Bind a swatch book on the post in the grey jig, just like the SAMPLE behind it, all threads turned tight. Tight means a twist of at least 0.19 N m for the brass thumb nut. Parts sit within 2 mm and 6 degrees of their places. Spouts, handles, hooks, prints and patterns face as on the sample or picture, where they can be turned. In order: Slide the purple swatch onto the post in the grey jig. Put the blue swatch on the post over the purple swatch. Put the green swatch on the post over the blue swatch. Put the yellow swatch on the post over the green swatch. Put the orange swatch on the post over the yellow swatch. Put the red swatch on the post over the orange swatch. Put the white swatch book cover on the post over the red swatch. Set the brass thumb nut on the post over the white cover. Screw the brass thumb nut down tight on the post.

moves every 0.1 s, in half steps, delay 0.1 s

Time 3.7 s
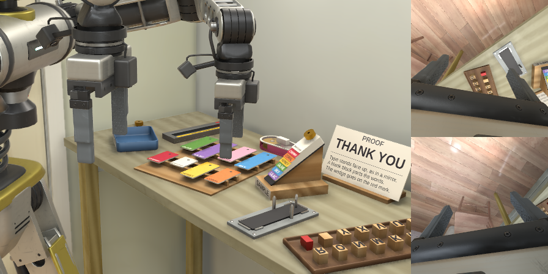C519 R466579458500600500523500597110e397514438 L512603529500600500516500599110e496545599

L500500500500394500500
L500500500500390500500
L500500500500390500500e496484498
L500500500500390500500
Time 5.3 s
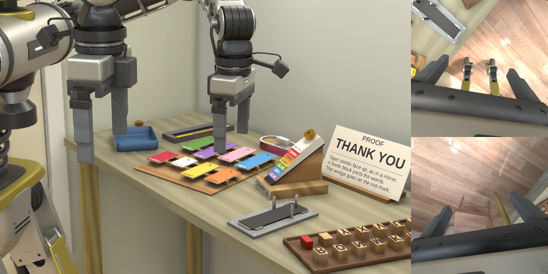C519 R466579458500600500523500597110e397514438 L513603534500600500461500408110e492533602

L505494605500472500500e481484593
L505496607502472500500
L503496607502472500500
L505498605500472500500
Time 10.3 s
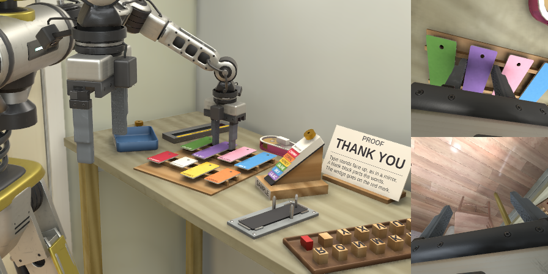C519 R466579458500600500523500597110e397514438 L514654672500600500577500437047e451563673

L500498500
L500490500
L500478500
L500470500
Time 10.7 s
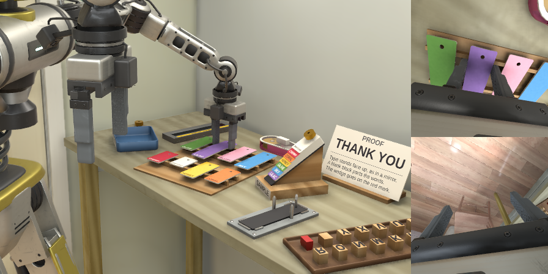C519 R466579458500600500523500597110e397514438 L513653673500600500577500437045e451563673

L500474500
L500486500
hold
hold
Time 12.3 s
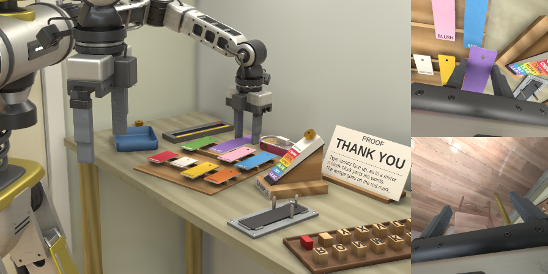C519 R466579458500600500523500597110e397514438 L527634625499600500570501429045e469557662

L531490397500508500500
L531494397500508500500
L531496395498506498500
L531500395498506498500e550496419
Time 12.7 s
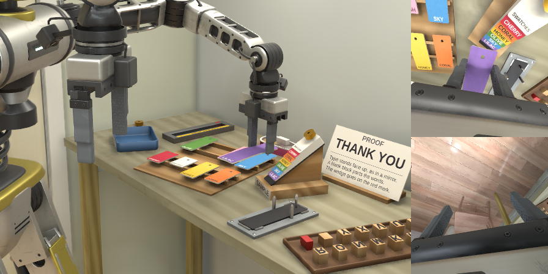C519 R466579458500600500523500597110e397514438 L534631602499600501566501425045e483556648

L531502397500506500500
L530504401500506500500
L524506418
L518504442498504498500
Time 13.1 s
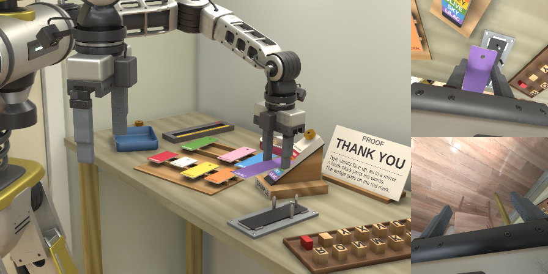C519 R466579458500600500523500597110e397514438 L540632582499600501563501423045e493556628

L507502469
hold
L500500500500500500500
hold
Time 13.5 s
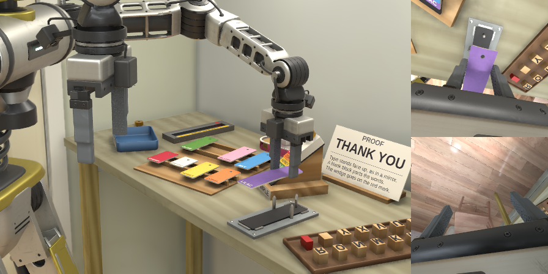C519 R466579458500600500523500597110e397514438 L543633571500600500562500421045e495557621

hold
L507514507
L515530512
L519544514
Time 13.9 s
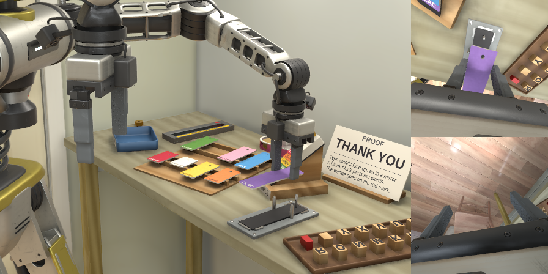C519 R465579458500600500523500597110e397514438 L544635572500600500562500421045e495558621

L519548514
L513544511
L506534505
L502518502
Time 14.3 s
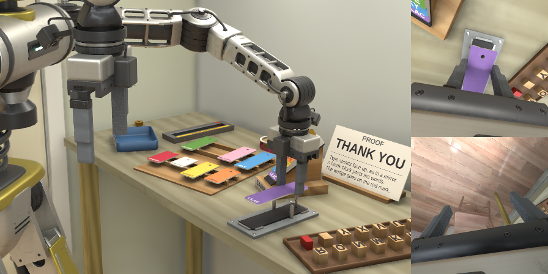C519 R466579458500600500523500597110e397514438 L547644574499600500562500421045e496564619

hold
L502500500
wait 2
L498506500
L498512500
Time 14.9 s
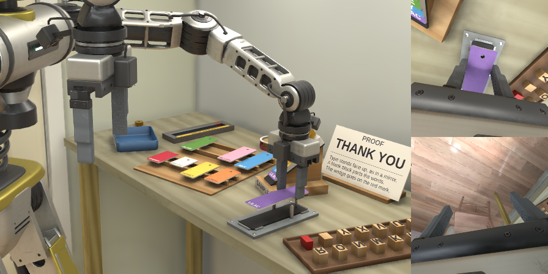C519 R466579458500600500523500597110e397514438 L547646574500600500562500421045e496566618

L500514500
L500514500
L500520500
L500526500
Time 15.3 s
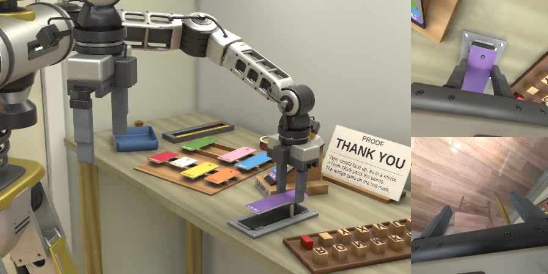C519 R466579458500600500523500597110e397514438 L547649574500600500562500421044e496567618

L500530500
L500526500
L498518500
L500508500
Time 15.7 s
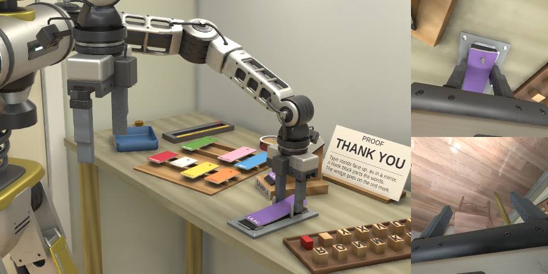C519 R466579458500600500523500597110e397514438 L547655574500600500562500421045e496571616

hold
hold
L500502500500502500503
L500500500500502500511
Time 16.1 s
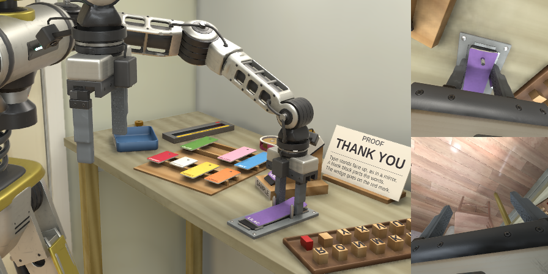C519 R466579458500600500523500597110e397514438 L547655574500600500562500421045e496571616

hold
hold
hold
L500478500
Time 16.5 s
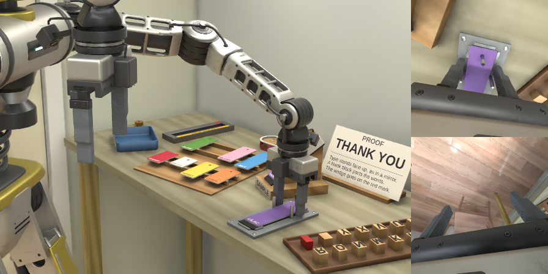C519 R466579458500600500523500597110e397514438 L547655574500600500561500421056e496571616

L500454502
L499430514500498500500
L497420528500496500500
L495422552500494500500
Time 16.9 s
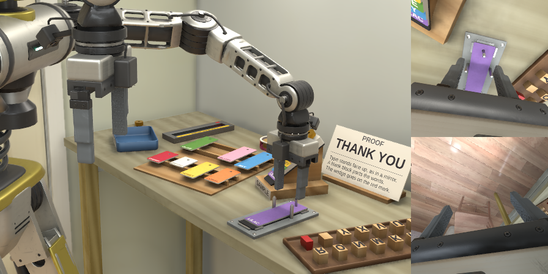C519 R466579458500600500523500597110e397514438 L547644576500600500562500421056e496566619

L493430570500494502500
L492436578500494502500e476460562
L492440580500494500500
L492442584502494500500
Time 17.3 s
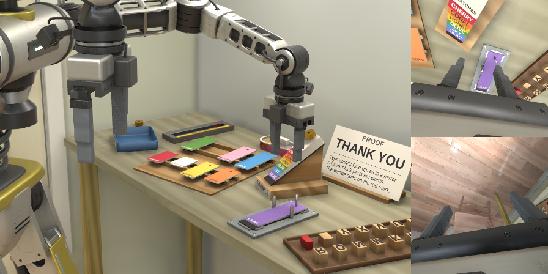C519 R466579458500600500523500597110e397514438 L545628591500600500565500424056e491556633

L491448586502494502500
L491464590500492502500
L490482596500492500500
L490506597500494500500
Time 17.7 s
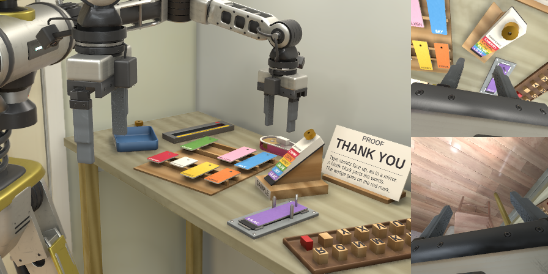C519 R466579458500600500523500597110e397514438 L543619611500600500569500428056e484552646

L491528594500494500500
L491548588500494500500
L492560582502494500500
L492566578502494500500
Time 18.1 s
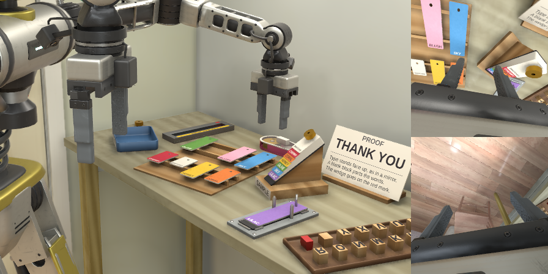C519 R466579458500600500523500597110e397514438 L541626631500600500573500431056e476555656

L492568576500494500500
L493568572500492500500
L493566566500492500500
L496560542e502514496
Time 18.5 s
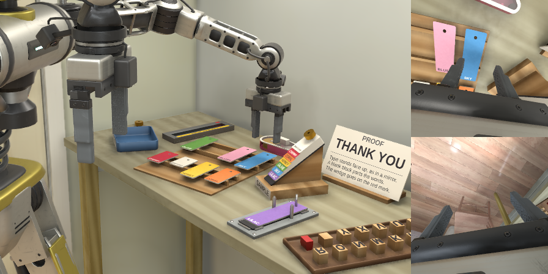C519 R466579458500600500523500597110e397514438 L540641647499600500576501435056e473561659

L498548516e509510491
L500526502e507512495
Le500506500
hold
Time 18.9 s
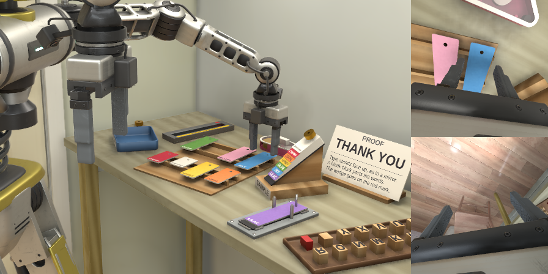C519 R466579458500600500523500597110e397515438 L539650651499600500577500436056e474564658

L500500500
L500502500
L500516500
L500528502500500500497
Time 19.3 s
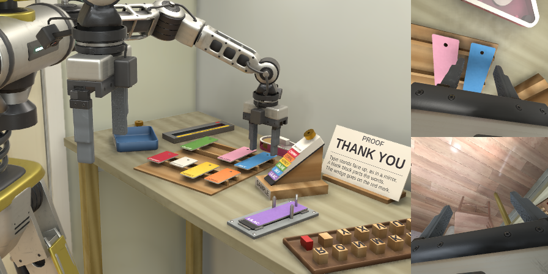C519 R466579458500600500523500597110e397514438 L539650651500600500577500436056e474565658

L500522502
L500510500
L500502500500500500497
hold
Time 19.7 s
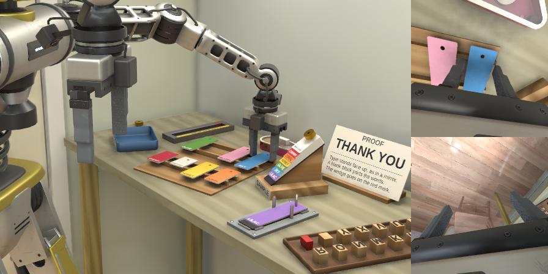C519 R465579458500600500523500597110e397514438 L539654651500600500577500436050e475566657

L500502500
L500502500500500500497
hold
L500502500500500500497
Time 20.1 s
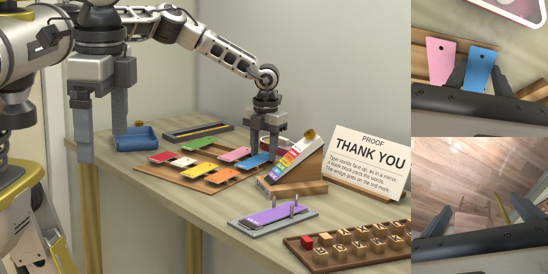C519 R466579458500600500523500597110e397514438 L539654651500600500577500436047e475566657

hold
L500498500
L498490500
L500478500
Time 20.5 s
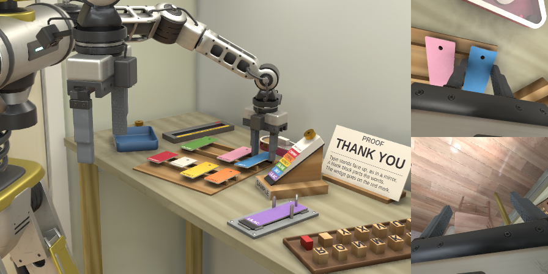C519 R466579458500600500523500597110e397515438 L539653651500600500577500436044e475566657

L500470500
L500474500
hold
L500498500
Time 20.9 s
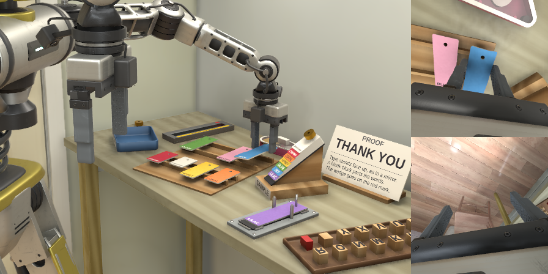C519 R466579458500600500523500597110e397515438 L539648651500600500577500436044e474564658

hold
hold
L501480488
L503460474500502500500
L505444454500504500500
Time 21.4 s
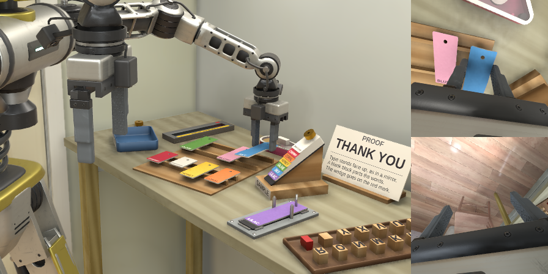C519 R466579458500600500523500597110e397515438 L539645650500600500577500436044e473563659

L507434434500506500500
L510428425500508500500
L510428423500508500500
L508430420500506500500e520470478
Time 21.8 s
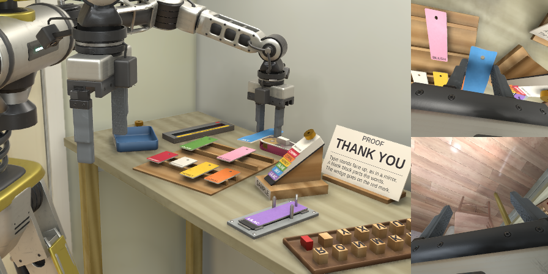C519 R466579458500600500523500597110e397514438 L541630635500600500573500432044e474558658

L508436416500506500500e525466470
L509456408500508502500
L510478403500508502500
L510504401500506500500
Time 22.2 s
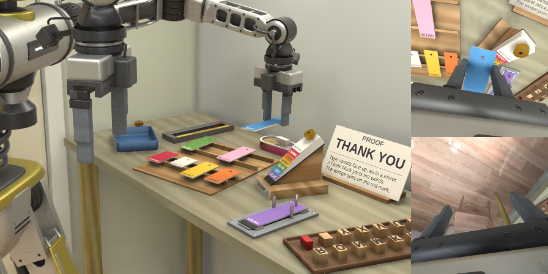C519 R466579458500600500523500597110e397514438 L543619616500600500569500428044e480552651

L510526401500506500500
L511544407500506500500
L511554411498506500500
L509560412498508500500
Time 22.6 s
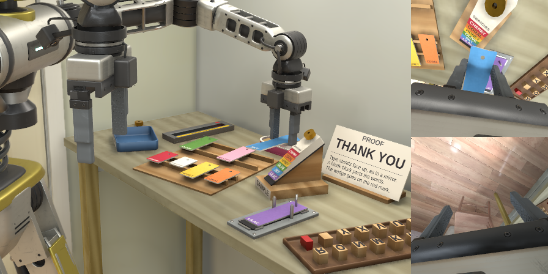C519 R466579458500600500523500597110e397514438 L545625595500600501566501425044e488553639

L509560414500508500500
L508560424500506500500
L506558438498504498500
L503550466498504498500
